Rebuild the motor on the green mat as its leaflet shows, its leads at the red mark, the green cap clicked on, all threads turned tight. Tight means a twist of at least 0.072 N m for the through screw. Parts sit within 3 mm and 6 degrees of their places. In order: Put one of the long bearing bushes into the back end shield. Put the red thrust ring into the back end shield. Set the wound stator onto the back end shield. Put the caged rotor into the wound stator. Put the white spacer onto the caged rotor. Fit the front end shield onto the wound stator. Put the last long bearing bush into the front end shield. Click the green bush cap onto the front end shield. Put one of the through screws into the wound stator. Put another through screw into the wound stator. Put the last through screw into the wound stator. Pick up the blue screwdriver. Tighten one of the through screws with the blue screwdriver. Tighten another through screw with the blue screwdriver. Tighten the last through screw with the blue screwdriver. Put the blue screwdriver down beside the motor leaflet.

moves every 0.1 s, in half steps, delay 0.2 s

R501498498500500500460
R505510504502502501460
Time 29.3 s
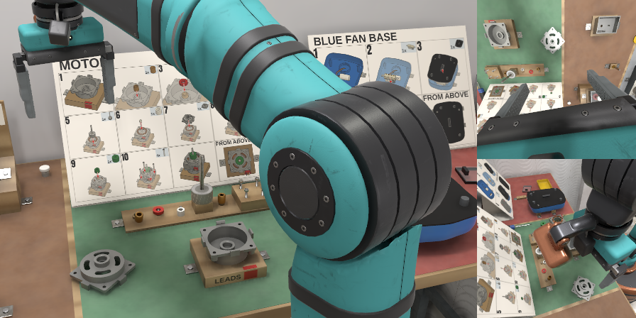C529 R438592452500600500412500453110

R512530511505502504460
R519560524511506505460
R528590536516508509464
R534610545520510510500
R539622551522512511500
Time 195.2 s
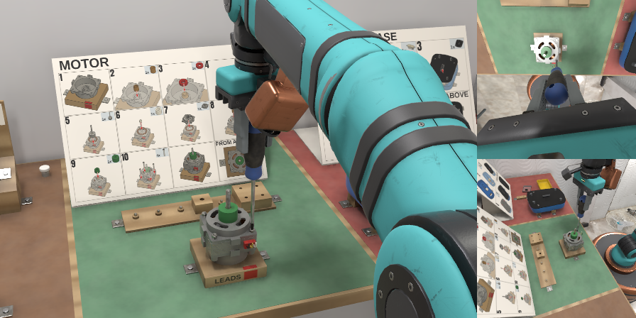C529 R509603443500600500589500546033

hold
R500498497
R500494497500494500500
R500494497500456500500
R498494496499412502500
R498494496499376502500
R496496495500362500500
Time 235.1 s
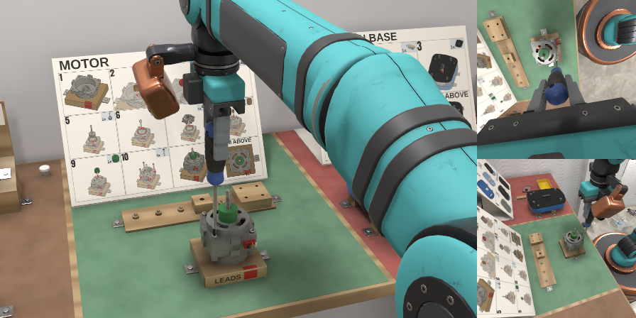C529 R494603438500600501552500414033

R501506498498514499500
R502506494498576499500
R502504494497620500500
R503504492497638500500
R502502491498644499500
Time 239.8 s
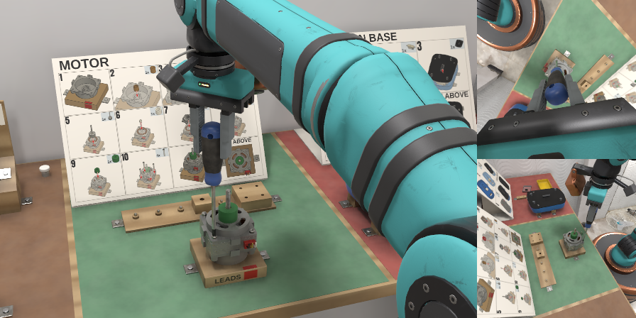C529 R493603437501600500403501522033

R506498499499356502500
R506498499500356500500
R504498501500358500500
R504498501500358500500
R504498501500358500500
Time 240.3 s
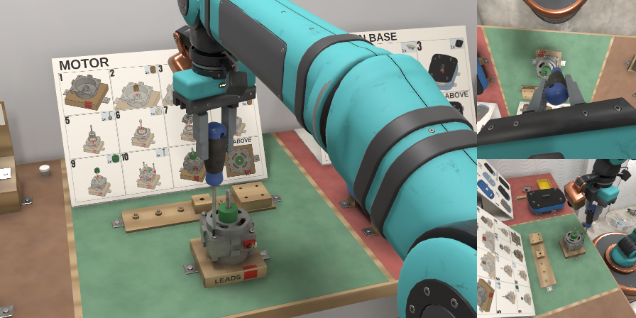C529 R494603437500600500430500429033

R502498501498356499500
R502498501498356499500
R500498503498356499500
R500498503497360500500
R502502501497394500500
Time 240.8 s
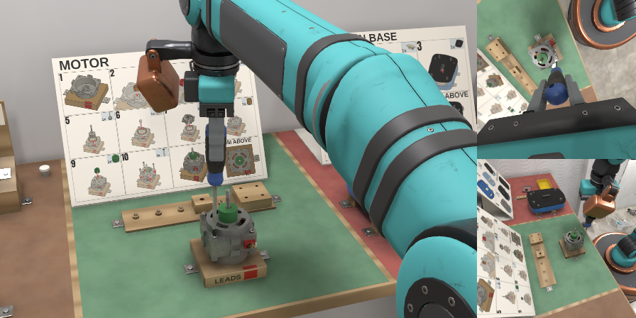C529 R494603438500600501524500403033

R500506500
R502506497498514499500
R502504494498576499500
R502504494498620499500
R500504493498638499500
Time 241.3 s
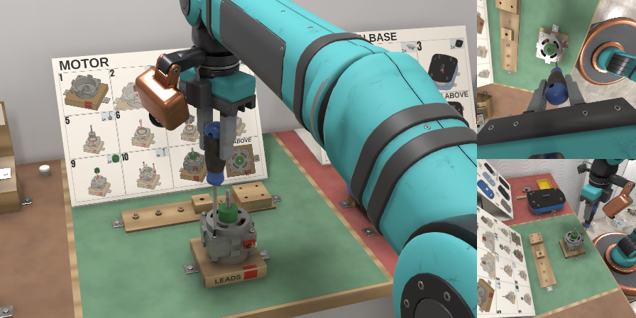C529 R494603438500600501566501425033

R500502493498644499500
R500502493498644499500
R499502492497644500500
R499502492498644499500
R498502493498646499500
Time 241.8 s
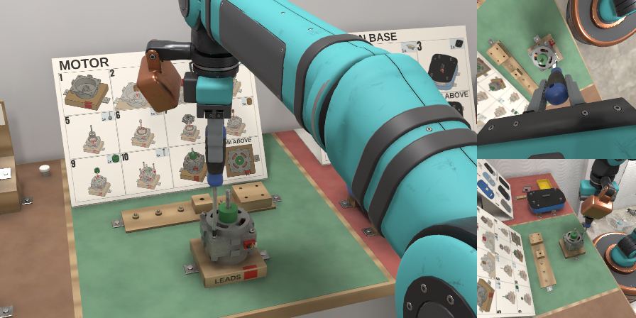C529 R494603438500600500477500403033

R496502495498646499500
R496502495497646500500
R496502495498646499500
R495502496498646499500
R495502496498646499500
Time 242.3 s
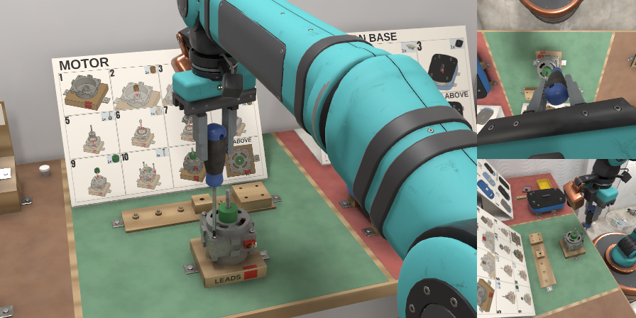C529 R494603437500600500405500468033

R496502499497644500500
R497502500499644502500
R497502500499644502500
R497502500498646499500
R499502502498646499500
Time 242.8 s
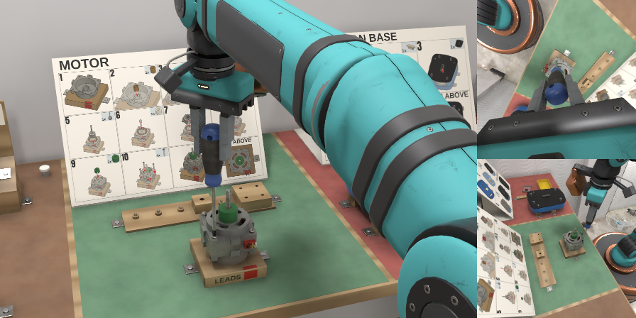C529 R493604437500600500423500564033

R499502502497646500500
R502502501499646502500
R502502501499646502500
R502502501497646500500
R503502502497644500500
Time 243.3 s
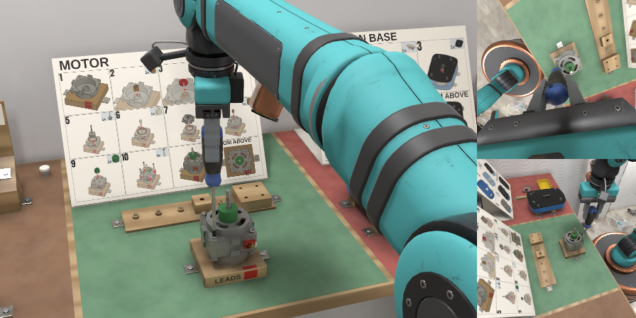C529 R493604438500600501514499599033

R503502500497616500500
R503502500498572499500
R502502497500532500500
hold
hold
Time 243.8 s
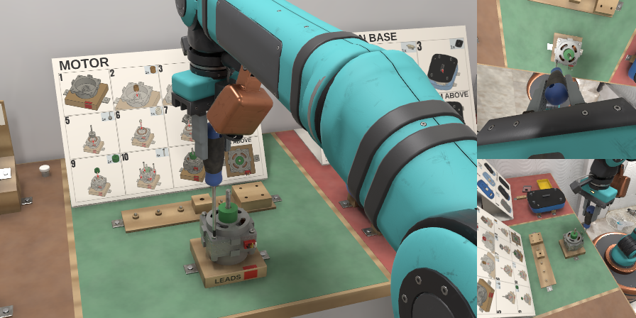C529 R493604439500600500581500559033

hold
R500498497
R500494497498494499500
R500494497498456499500
R498494496497412500500
R498494496499376502500
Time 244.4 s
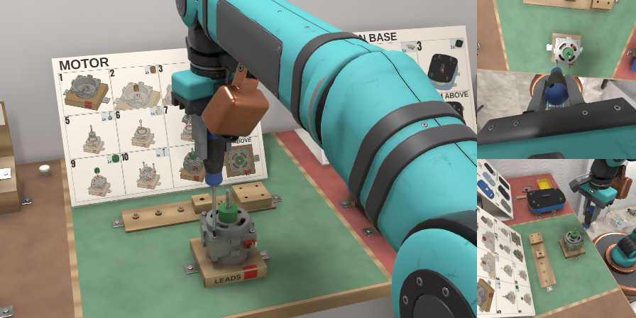C529 R493603439500600500581500558033

R498496493499362502500
R498498493500358500500
R500498493500356500500
R500498493500356500500
R502498494500356500500
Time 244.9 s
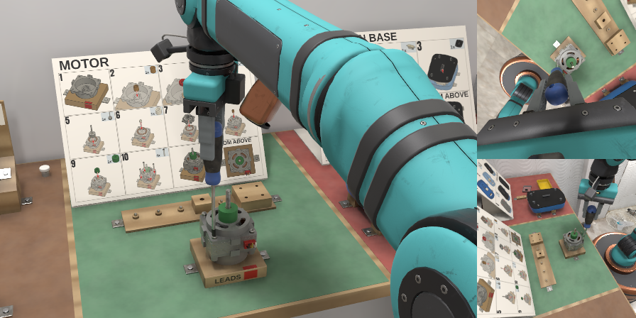C529 R493603438500600500508500600033

R502498494500358500500
R502498494500358500500
R504498495500358500500
R505498494499356502500
R506498495499356502500
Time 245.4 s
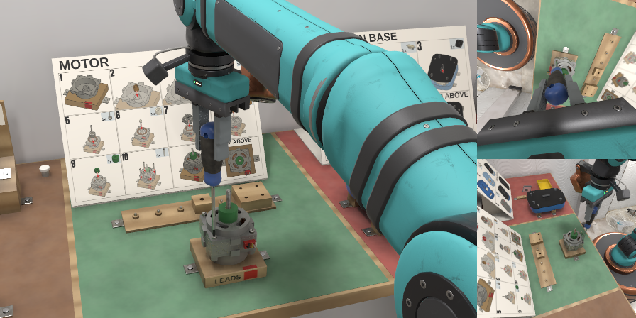C529 R493603437501600500419501559033

R505498496499356502500
R505498496500358500500
R504498498500358500500
R506498499499358502500
R506498499497356500500
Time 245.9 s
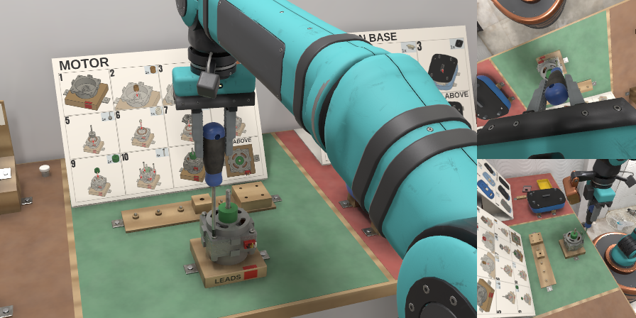C529 R494603437500600500407500463033

R504498501497356500500
R504498501500356500500
R503498502498358499500
R503498502498358499500
R500498503498358499500
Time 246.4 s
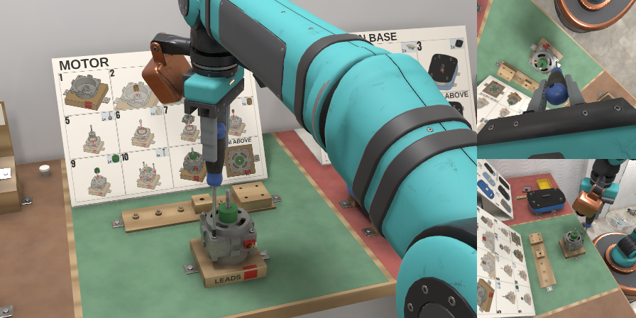C529 R494603437500600500483500401033

R500498503497360500500
R500502500497394500500
R500506500
R501506496500512500500
R502504494498574499500
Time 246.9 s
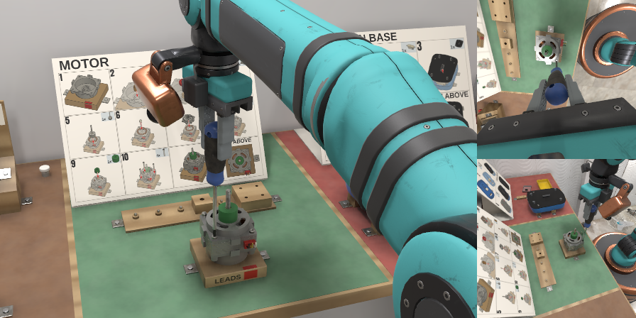C529 R494603438500600500569500427033

R502504494498618499500
R502502494497638500500
R500502493497644500500
R500502493500646500500
R499502492498646499500
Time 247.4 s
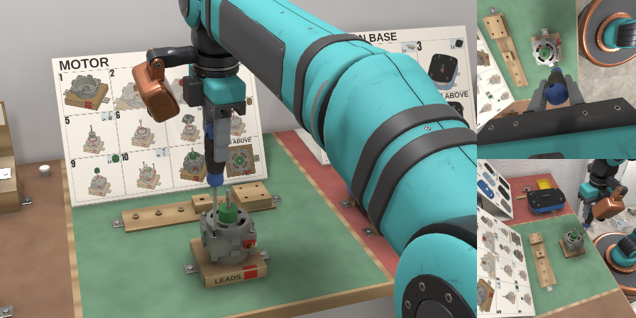C529 R494604438500600500518500402033

R498502493498646499500
R498502493498646499500
R496502495498644499500
R496502495500644500500
R495502496500644500500
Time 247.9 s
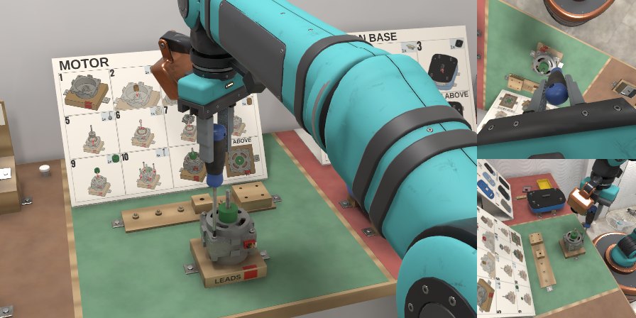C529 R494604437500600500425500433033

R495502496500646500500
R496502499497646500500
R496502499499646502500
R497502500499646502500
R497502500500646500500
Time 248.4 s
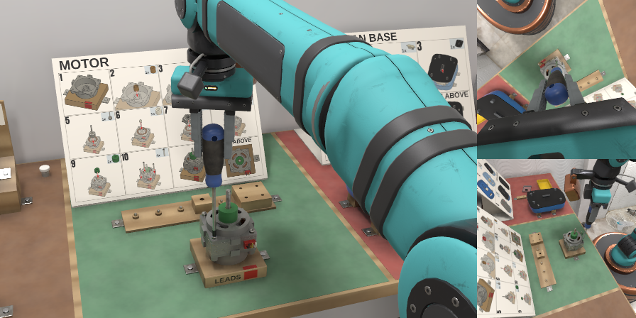C529 R493604437500600500404500528033

R497502500498646499500
R499502502498644499500
R499502502497644500500
R502502501499646502500
R502502501499646502500
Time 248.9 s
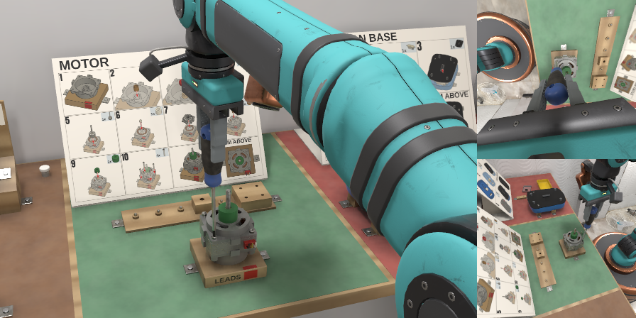C529 R493604438501600500473500596033

R503502502500646500500
R503502502498644499500
R504502501497616500500
R503502500499574502500
hold
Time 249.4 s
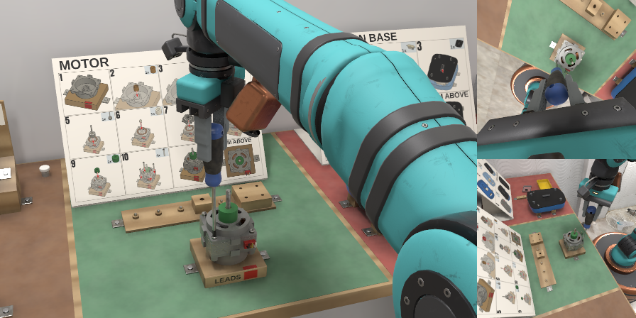C529 R493604439500600500568500574033

hold
hold
hold
R500498497
R500494497498494499500
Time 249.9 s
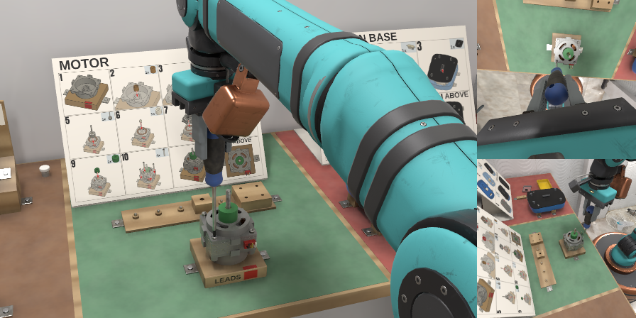C529 R493604439500600500582500557033

R498494496500456500500
R498494496500412500500
R498494493499376502500
R498496493499362502500
R499496494500358500500
R499498494500356500500
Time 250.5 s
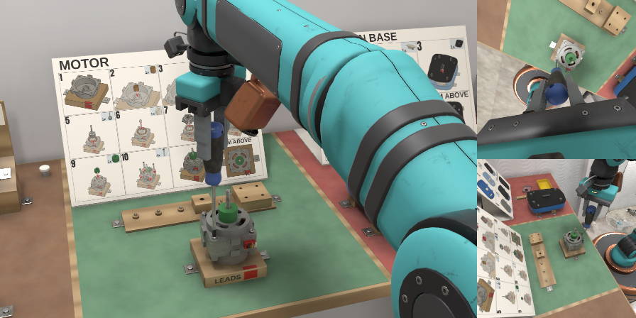C529 R493603438500600499538501593033

R500498493500356500500
R500498493500356500500
R503498492502358501500
R503498492500358500500
R504498495500358500500
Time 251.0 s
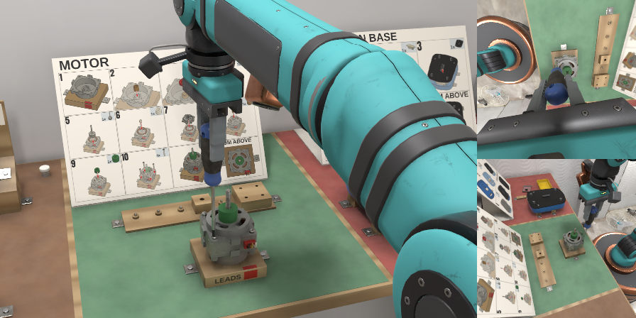C529 R493603438500600500441500581033

R504498495500356500500
R505498496499356502500
R505498496499356502500
R507498498499358502500
R506498499500358500500
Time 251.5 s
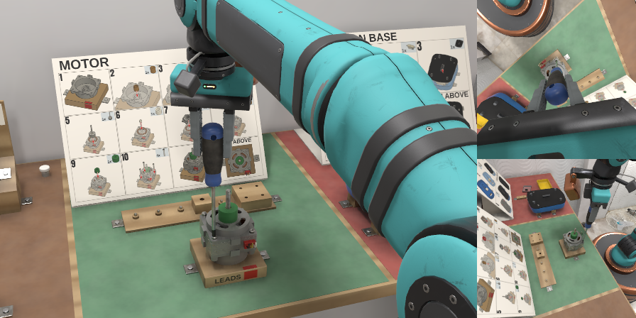C529 R493603437500600500400500492033

R506498499500358500500
R506498499500356500500
R504498501500356500500
R504498501499356502500
R502498501497358500500
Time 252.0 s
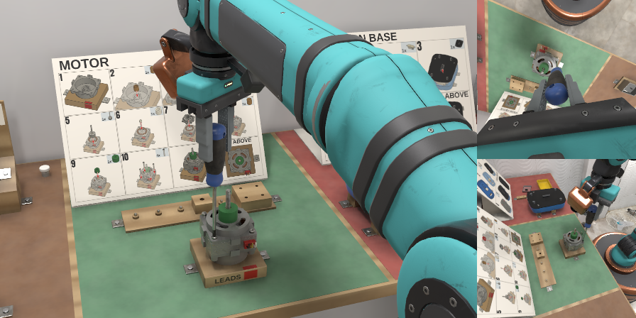C529 R494603437500600500454500411033

R500498503498358499500
R500498503498358499500
R500498503498360499500
R502500501497392500500
R500504500498440499500
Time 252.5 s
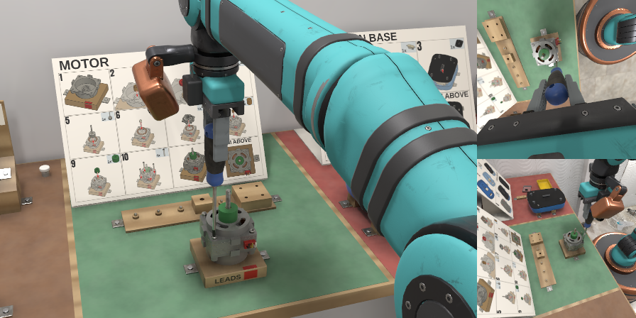C529 R494603438500600500551500414033

R502506497498512499500
R502506494498576499500
R502504494497618500500
R500502493498638499500
R500502493498644499500
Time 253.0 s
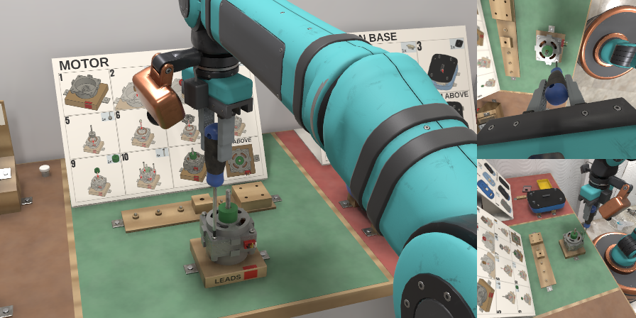C529 R494604438500600500546500411033

R499502492498646499500
R499502492500646500500
R499502492499644502500
R498502493499644502500
R496502495497644500500
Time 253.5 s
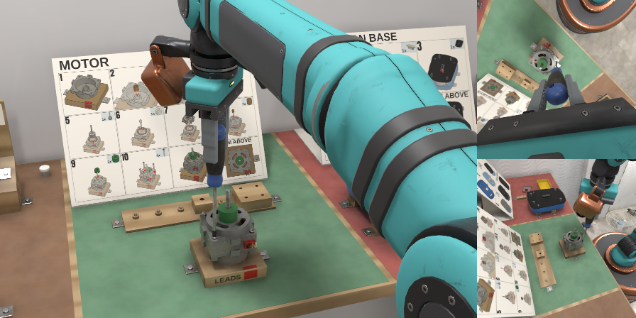C529 R494604437500600501449501414033

R495502496497646500500
R495502496498646499500
R495502496500646500500
R495502496500644500500
R496502499500644500500
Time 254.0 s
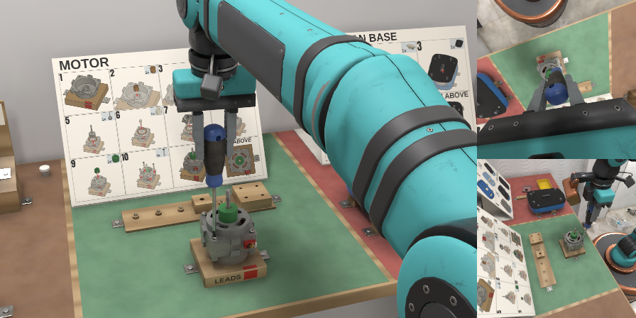C529 R493604437500600500400500498033

R497502500497644500500
R497502500497646500500
R499502502499646502500
R499502502500646500500
R499502502498644499500
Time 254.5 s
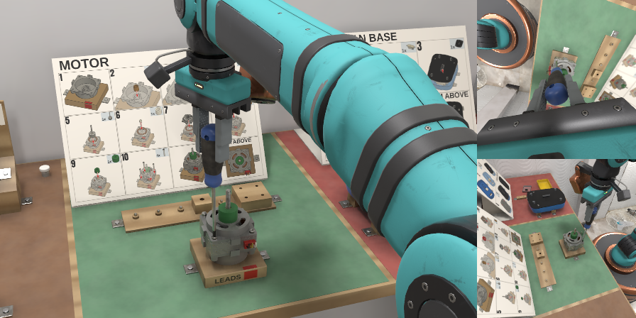C529 R493604438500600500446500584033

R500502503498644499500
R502502501497644500500
R504502501499646502500
R504502501500646500500
R503502500498618499500
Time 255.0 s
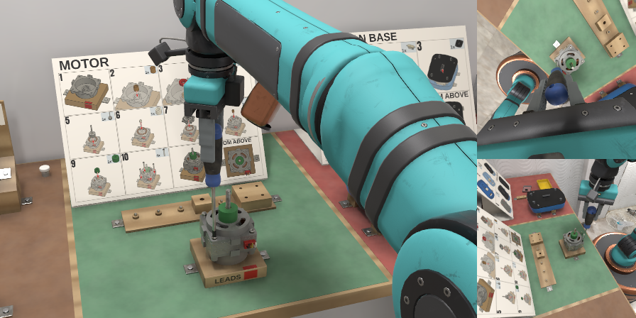C529 R493604439500600500543500590033

R501502498498572499500
R501502498
hold
hold
hold
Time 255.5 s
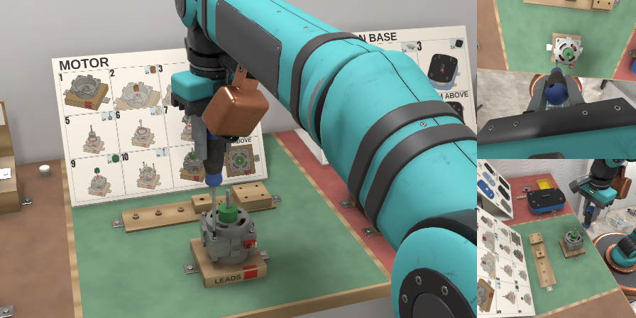C529 R493604439500600500582500557033

R500498497
R500494497500494500500
R500494497499456502500
R498494496499412502500
R499494494499376502500
R498496493500362500500
R498496493500358500500
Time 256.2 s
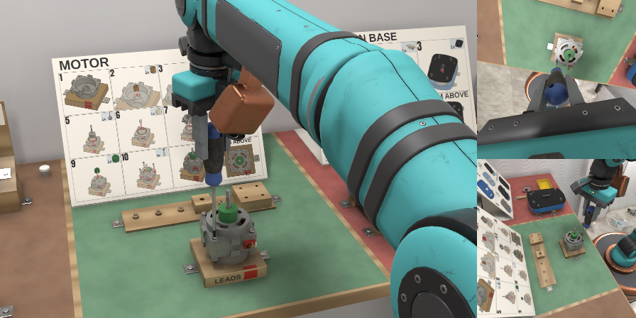C529 R493603439500600500563500578033

R499498494500358500500
R500498493500358500500
R502498494500358500500
R503498492502356501500
R502498494499356502500
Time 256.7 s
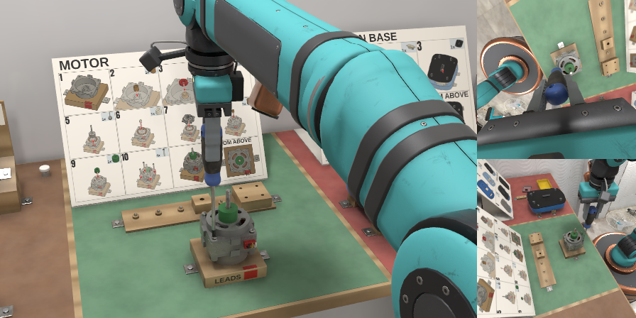C529 R493603438500600499468501595033

R504498495499356502500
R504498495500358500500
R506498495500358500500
R506498495500358500500
R505498496499356502500
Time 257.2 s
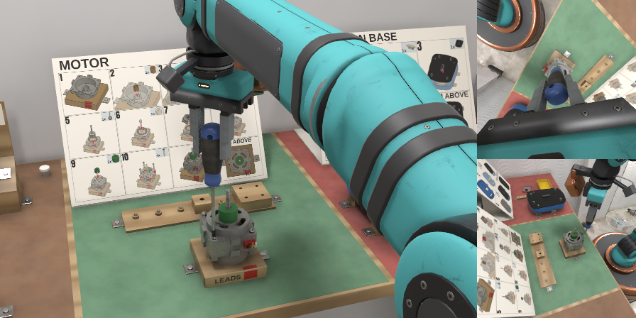C529 R493603437500600500403501523033

R506498499499356502500
R506498499499356502500
R504498501499358502500
R504498501499358502500
R503498502500358500500
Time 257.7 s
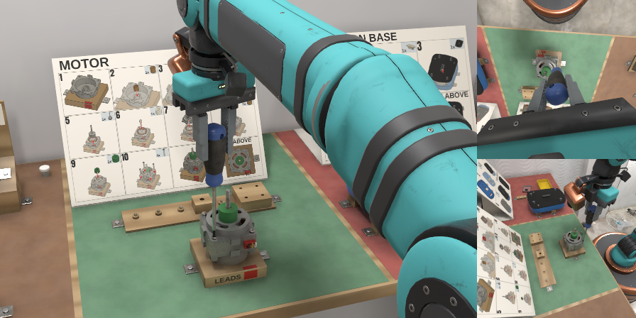C529 R494603437500600500430500429033

R503498502500356500500
R502498501500356500500
R500498503500356500500
R500498503498360499500
R499500502498394499500
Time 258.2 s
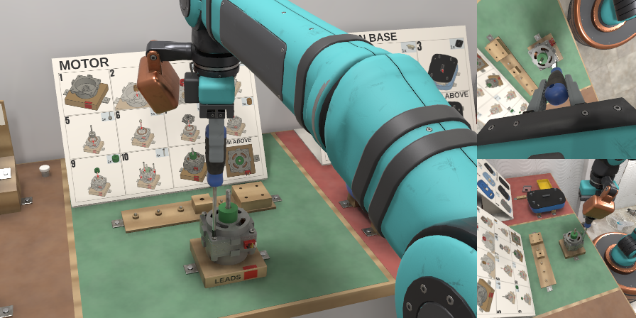C529 R494603438500600500524500403033

R500504500
R501506496500512500500
R502504494500576500500
R502504494497620500500
R502504494497638500500
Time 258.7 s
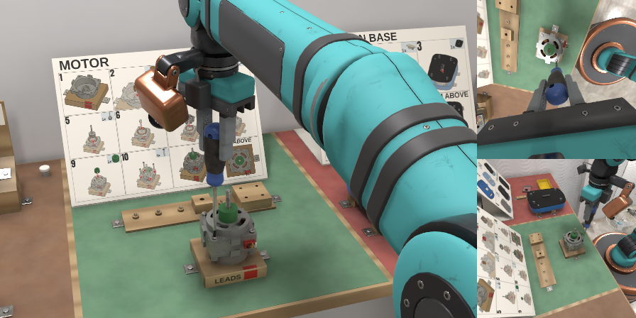C529 R494604438500600501567500425033

R500502493497642500500
R499502492500644500500
R499502492500646500500
R498502493499646502500
R498502493499646502500
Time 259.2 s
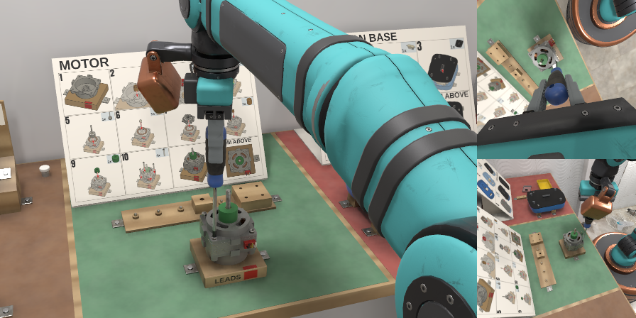C529 R494604438500600501478501403033

R496502495497644500500
R495502496498644499500
R495502496497644500500
R495502496500646500500
R495502496500646500500
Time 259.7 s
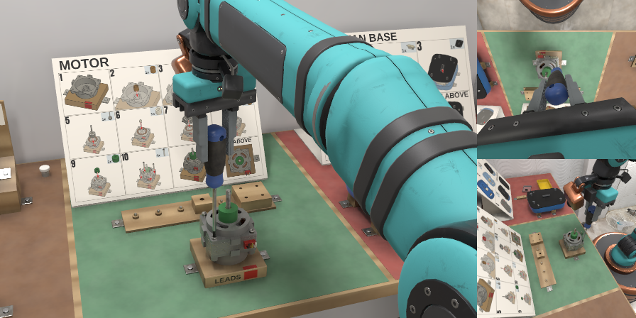C529 R494604437500600500405500468033

R496502499500646500500
R497502500499646502500
R496502502499646502500
R499502502499646502500
R499502502500642500500
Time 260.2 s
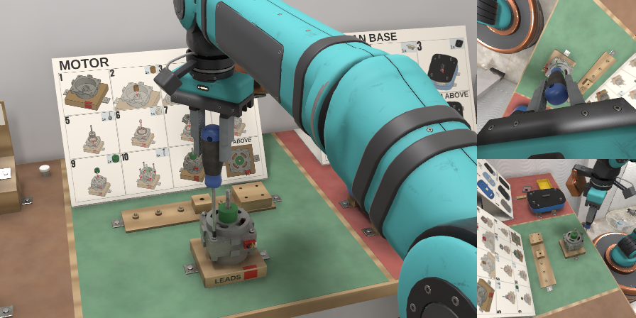C529 R493604437500600500423500563033

R499502502499608502500
hold
hold
hold
hold
